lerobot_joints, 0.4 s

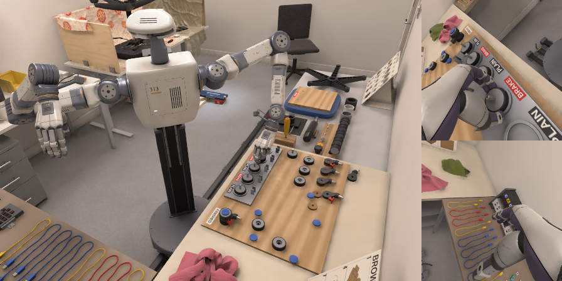R joints 26 86 18 130 91 -98 39, 380 -364 416, 0 0 -100, 100 0 0, 96, tips 15 -12 123, 21 106 124, 4 106 125, -13 107 122, -28 104 102. L joints 47 112 -105 125 143 -17 -103, 212 399 43, 0 1 -100, -60 80 1, 45, tips 15 -18 125, 23 -78 126, 6 -77 126, -10 -43 56, -22 -42 51. Torso joints 729. Base. Camera 1268 -71 959, -80 17 -58, 25 97 -5
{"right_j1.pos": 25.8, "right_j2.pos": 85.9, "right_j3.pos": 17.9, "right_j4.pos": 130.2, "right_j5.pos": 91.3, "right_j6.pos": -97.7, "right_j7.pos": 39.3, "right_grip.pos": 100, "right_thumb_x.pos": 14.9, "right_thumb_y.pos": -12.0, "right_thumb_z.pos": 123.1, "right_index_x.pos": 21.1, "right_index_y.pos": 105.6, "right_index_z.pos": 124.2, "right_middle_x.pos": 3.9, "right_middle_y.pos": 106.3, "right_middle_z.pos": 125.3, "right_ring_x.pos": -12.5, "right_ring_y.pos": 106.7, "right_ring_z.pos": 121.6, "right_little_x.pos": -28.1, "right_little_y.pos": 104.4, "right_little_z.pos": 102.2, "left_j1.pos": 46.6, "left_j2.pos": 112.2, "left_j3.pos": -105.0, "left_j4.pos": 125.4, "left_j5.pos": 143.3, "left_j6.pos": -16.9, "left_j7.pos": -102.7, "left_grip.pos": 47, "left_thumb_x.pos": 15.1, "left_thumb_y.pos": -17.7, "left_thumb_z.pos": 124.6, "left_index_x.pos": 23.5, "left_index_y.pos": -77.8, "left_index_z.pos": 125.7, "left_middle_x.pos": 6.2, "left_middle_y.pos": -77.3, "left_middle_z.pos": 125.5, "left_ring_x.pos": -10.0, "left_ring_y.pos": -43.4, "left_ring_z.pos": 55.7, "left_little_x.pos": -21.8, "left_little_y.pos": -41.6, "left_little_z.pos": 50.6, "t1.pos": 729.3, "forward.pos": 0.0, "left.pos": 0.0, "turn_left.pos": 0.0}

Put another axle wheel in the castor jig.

{"right_j1.pos": 25.8, "right_j2.pos": 85.9, "right_j3.pos": 17.9, "right_j4.pos": 130.2, "right_j5.pos": 91.2, "right_j6.pos": -97.8, "right_j7.pos": 39.3, "right_grip.pos": 100, "right_thumb_x.pos": 14.9, "right_thumb_y.pos": -12.0, "right_thumb_z.pos": 123.1, "right_index_x.pos": 21.1, "right_index_y.pos": 105.6, "right_index_z.pos": 124.3, "right_middle_x.pos": 3.9, "right_middle_y.pos": 106.3, "right_middle_z.pos": 125.3, "right_ring_x.pos": -12.6, "right_ring_y.pos": 106.7, "right_ring_z.pos": 121.6, "right_little_x.pos": -28.1, "right_little_y.pos": 104.3, "right_little_z.pos": 102.2, "left_j1.pos": 46.5, "left_j2.pos": 112.3, "left_j3.pos": -104.8, "left_j4.pos": 125.6, "left_j5.pos": 143.2, "left_j6.pos": -17.0, "left_j7.pos": -102.5, "left_grip.pos": 60, "left_thumb_x.pos": 15.2, "left_thumb_y.pos": -11.0, "left_thumb_z.pos": 124.5, "left_index_x.pos": 23.5, "left_index_y.pos": -83.6, "left_index_z.pos": 125.7, "left_middle_x.pos": 6.2, "left_middle_y.pos": -83.1, "left_middle_z.pos": 125.5, "left_ring_x.pos": -9.9, "left_ring_y.pos": -41.9, "left_ring_z.pos": 59.2, "left_little_x.pos": -21.8, "left_little_y.pos": -40.6, "left_little_z.pos": 54.0, "t1.pos": 729.3, "forward.pos": 0.1, "left.pos": 0.0, "turn_left.pos": 0.0}
